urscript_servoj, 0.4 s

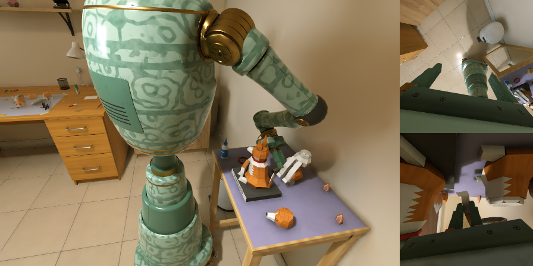R joints 38 48 -81 90 106 -149 40, 249 -429 93, -45 -67 -59, 89 -41 -21, 15. L joints 65 41 -50 103 136 -151 113, 454 241 365, 0 0 -100, 0 -100 0, 110. Torso joints 480. Base. Camera -434 -483 606, 70 48 -53, 58 -81 3
servoj([0.6578, 0.8442, -1.4088, 1.5689, 1.8555, -2.5999, 0.6950]) # right
rq_move(219) # right
servoj([1.1353, 0.7200, -0.8793, 1.7900, 2.3727, -2.6311, 1.9759]) # left
rq_move(0) # left
set_torso([0.480])
set_base([0.000, 0.000, 0.0000])

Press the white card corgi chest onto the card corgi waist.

servoj([0.8018, 0.6333, -1.6566, 1.3247, 1.8716, -2.5471, 0.8635]) # right
rq_move(226) # right
servoj([1.1377, 0.7204, -0.8811, 1.7910, 2.3748, -2.6308, 1.9778]) # left
set_base([0.000, 0.000, 0.0001])
